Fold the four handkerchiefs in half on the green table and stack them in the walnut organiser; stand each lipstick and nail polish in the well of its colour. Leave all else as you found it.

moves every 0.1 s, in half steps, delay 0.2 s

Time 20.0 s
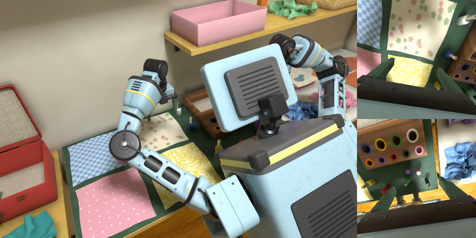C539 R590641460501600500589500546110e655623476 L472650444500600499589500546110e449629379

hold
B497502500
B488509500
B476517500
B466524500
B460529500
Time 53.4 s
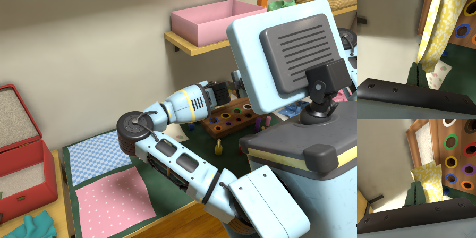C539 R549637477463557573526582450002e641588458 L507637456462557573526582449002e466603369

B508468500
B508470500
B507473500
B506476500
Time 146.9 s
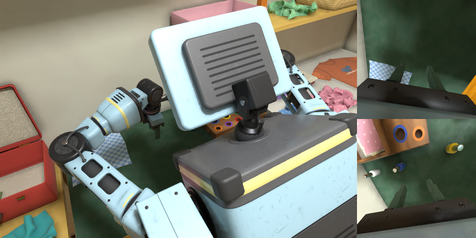C539 R500657443494599513545514412053e578600443 L460657423493599512545514412052e413611356

B500540500
B501540501
B501539501
B500539500
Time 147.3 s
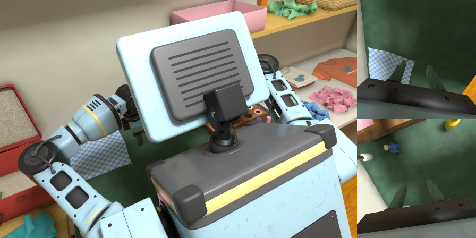C539 R484657435494599513545514412053e562600435 L444657415494599512545514412052e398611348

B500538500
B500537501
B500536501
B501535500
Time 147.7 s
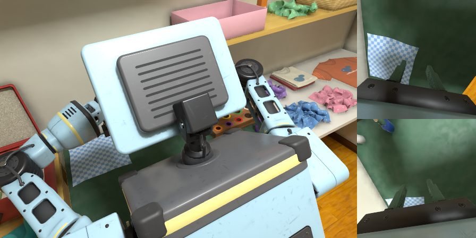C539 R469657428494599513545514412053e547600427 L429657407494599512545514412052e383611340

B501534500
B500533500
B500531501
B500530501
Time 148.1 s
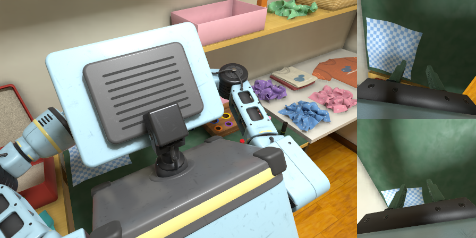C539 R455657421494599513545514412053e533600421 L415657401494599512545514412052e369611334

B500529500
B500527500
B501525500
B501523500
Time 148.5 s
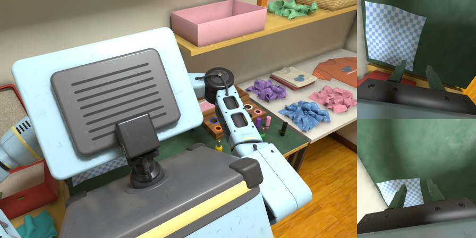C539 R443657415494599513545514412053e522600415 L404657395494599512545514412052e358611328

B500522500
B500520501
B500518501
B500516500
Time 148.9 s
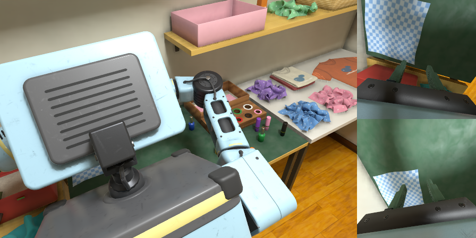C539 R435657411494599513545514412053e515600412 L396657391494599512545514412052e351611324

B500514500
B500512500
B500510500
B500508500
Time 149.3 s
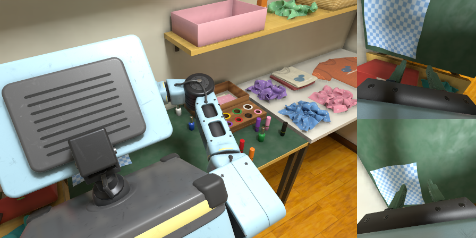C539 R428657408494599513545514412053e508600408 L389657387494599512545514412052e344611320

B500505500
B500503500
hold
hold
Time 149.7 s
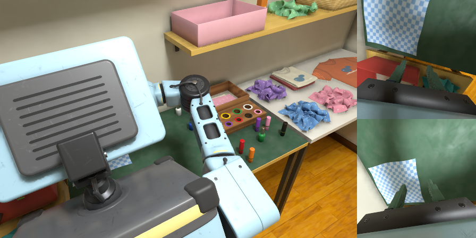C539 R426657406494599513545514412053e506600407 L386657386494599512545514412052e342611319

hold
R499502506 L499502506
R497502512 L498502514
R495506524498500499500 L495506526498500499500
R493510534496500498500 L494510537496502498500
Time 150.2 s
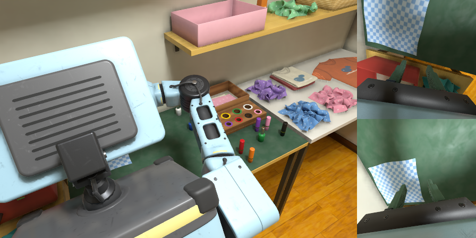C539 R425657407494599513545514412053e505600407 L386657387493599512545514412052e342612320

R492516547495502498500 L492516547495502498500
R489520552495502498500 L490520555
R488526554496500498500 L489524559496500498500
R487530551496500498500 L488528556495500498500
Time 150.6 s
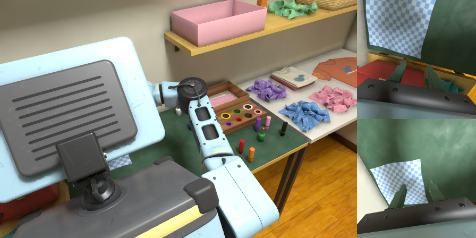C539 R424659415495599510545511411053e503604408 L384659395495599509545510411052e347614326

R488532550496502498500 L487532551495500498500
R488534545496502498500 L486534549496502498500
R485536542496500498500 L486538544496502498500
R485538537495500498500 L486540540496500498500
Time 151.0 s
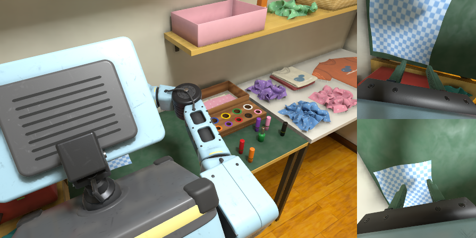C539 R421666426497600506544507411053e498609407 L382666407497600505545506411052e355617334

R487540534 L487540534497500497500
R486542531496500498500 L486542531
R485548528496500498500 L487548529498500499500
R487552525496500498500 L488552525496500498500
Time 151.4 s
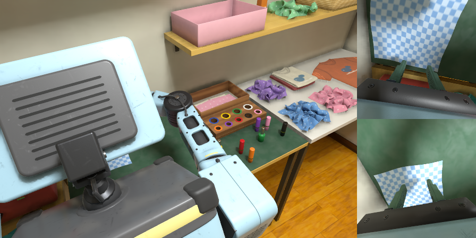C539 R418674434499600503544503410053e490616406 L379674415499600502544502410052e362622340

R491548520 L491546520496500498500
R494538513498500499500 L494538513
R497526507 L497526507
R498516505 L496518505500498500500
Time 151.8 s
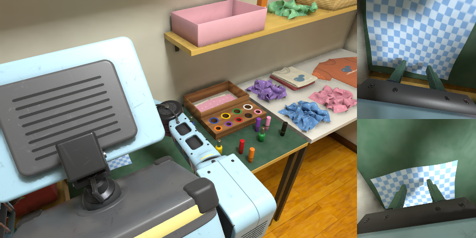C539 R416685439500600500544500410053e483622403 L376685420500600500544500410052e369627344

hold
L501502503500500500500
R500500500 L500500500
hold
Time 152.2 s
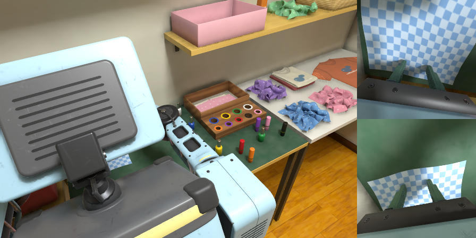C539 R415688440500600499544499410053e482624402 L376688421501600500545499410052e371629344

hold
R500502500
R500504500 L500502500
R500508500 L500506500
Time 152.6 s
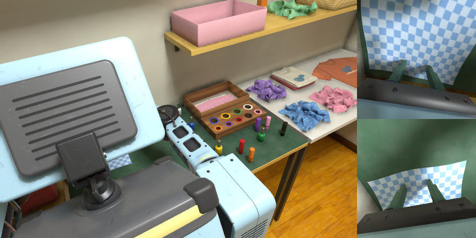C539 R415688440500600499544499410053e482624402 L376688421500600500544499410052e370629344

R500508500 L500508500
R500508500 L500510500
R500508500 L500510500
R500510500 L500508500
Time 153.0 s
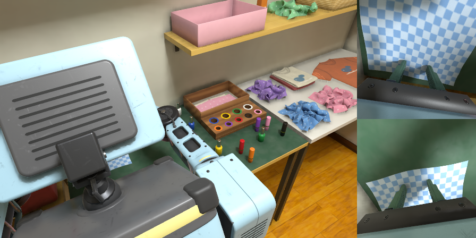C539 R415689440500600499544499410053e482625402 L376689421500600500544499410052e371629344

R500508500 L500508500
R500510500 L500510500
hold
hold
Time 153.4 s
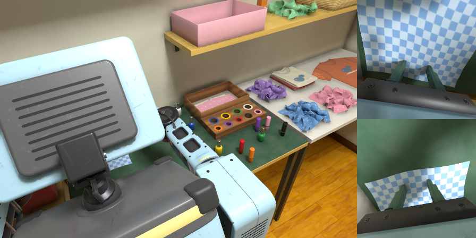C539 R415690440500600500544500410053e481625402 L376690421500600500544500410052e371630345

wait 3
R500510500498500499500
L500508500498500499500
R500510500498500499495 L500508500498500499495
hold
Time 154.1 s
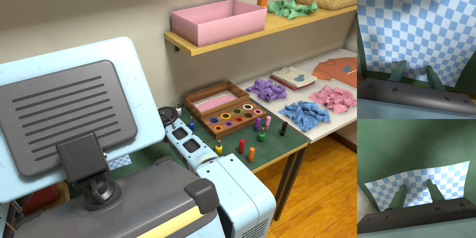C539 R415690440500600499544499410053e481625402 L376690421500600499544499410052e371630345

L501510498
hold
R501510498498500499495 L501510498498500499495
hold
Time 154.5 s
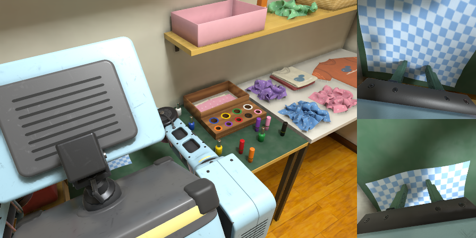C539 R415690440500600499544499410048e481625402 L376690421500600500544500410047e371630345

hold
hold
R501510498498500499494 L500508500498500499495
L500510500
L501510498498500499497
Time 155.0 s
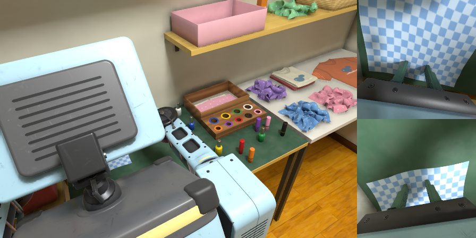C539 R415690440500600500544499410038e481625402 L376690421500600499544499410038e372630345

L501510498500500500490
R501512498498500499495 L501510498498500499497
R501510498
hold
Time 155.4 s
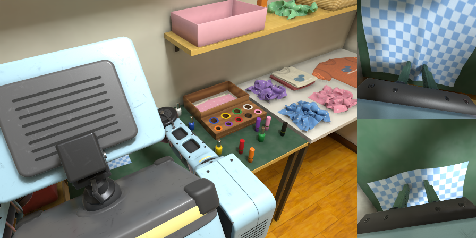C539 R415690440500600500544499410034e481625402 L376690421500600499544499410028e371630345

R499502502500500500500 L499502502
hold
hold
hold
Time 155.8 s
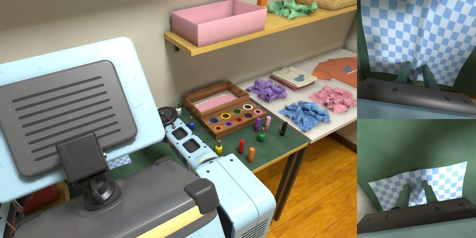C539 R415690440500600500544499410033e481625402 L376690421500600499544499410033e372630345

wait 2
R499506502 L500506500
hold
R499508502 L499508502
R499510502 L499510502
hold
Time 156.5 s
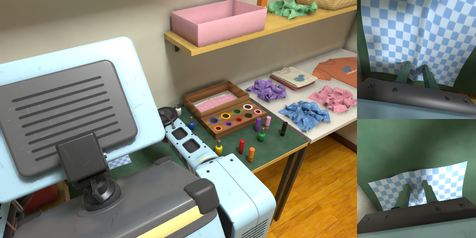C539 R415690440500600500544499410033e481625401 L376690421500600499544499410033e372630345

R499510502500500500495 L500510500500500500496
hold
L500510500498500499497
hold
